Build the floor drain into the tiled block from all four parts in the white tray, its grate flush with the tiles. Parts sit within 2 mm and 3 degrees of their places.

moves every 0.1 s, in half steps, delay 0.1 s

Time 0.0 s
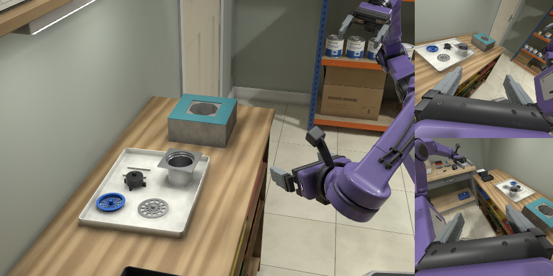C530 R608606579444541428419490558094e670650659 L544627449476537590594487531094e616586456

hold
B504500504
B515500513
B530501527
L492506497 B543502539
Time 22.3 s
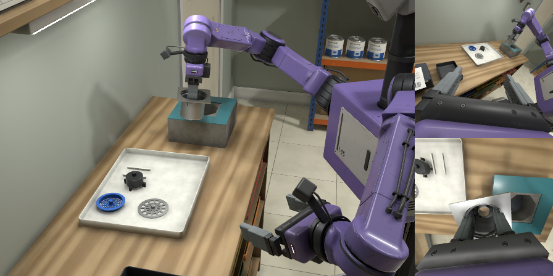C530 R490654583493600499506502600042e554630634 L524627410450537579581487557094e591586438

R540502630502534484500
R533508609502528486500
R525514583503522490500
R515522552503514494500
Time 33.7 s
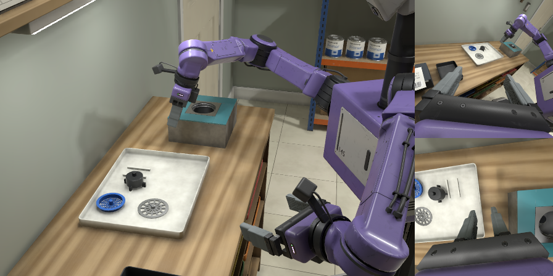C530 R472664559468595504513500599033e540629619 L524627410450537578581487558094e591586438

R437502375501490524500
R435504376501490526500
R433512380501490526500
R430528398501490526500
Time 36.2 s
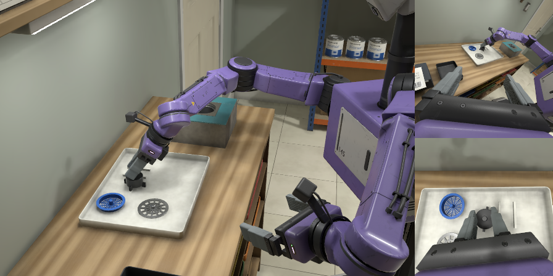C530 R446683526442581501502500600033e527638594 L524627410450537579581487557094e591586438

hold
hold
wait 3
R500476500
R500448500
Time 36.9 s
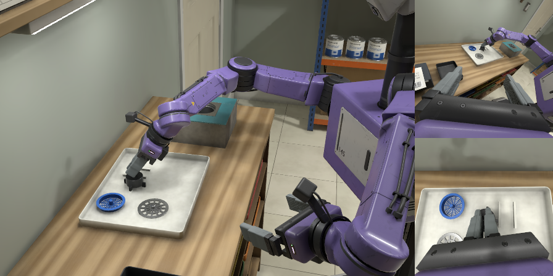C530 R446683526442581501502500600010e527638594 L524627410450537579581487557094e591586438

R503410506e506466499
R510388513500498500500
R521380536
R536390558500496500500
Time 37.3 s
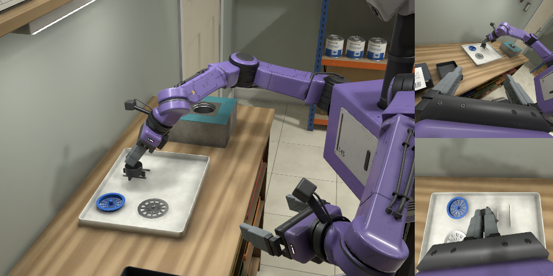C530 R447669527442581501501500600010e528631595 L524627410450537579581487557094e591586438

R552416584
R562444603
R570470616502498498500
R575488621502498498500
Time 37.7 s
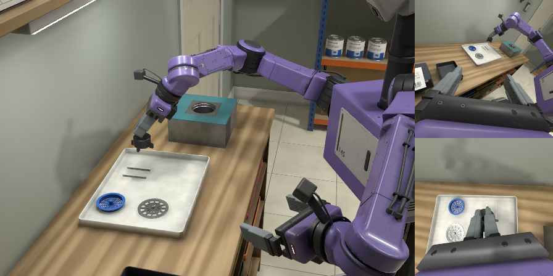C530 R455655540441581500500500600010e536627611 L524627410450537579581487557094e591586438

R575498623502496498500
R577502623
R575502625
R577502623500498498500
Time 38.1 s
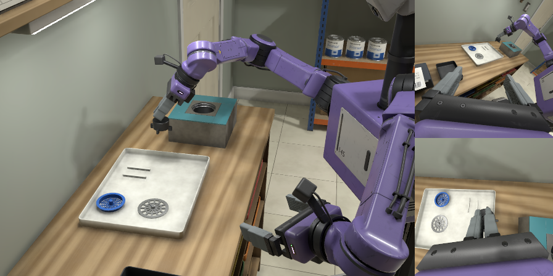C530 R466654558441581499498499600010e545630625 L524627410450537579581487557094e591586438

R577502623
R577502623500498498500
R577504623502498498500
R575504623502498498500
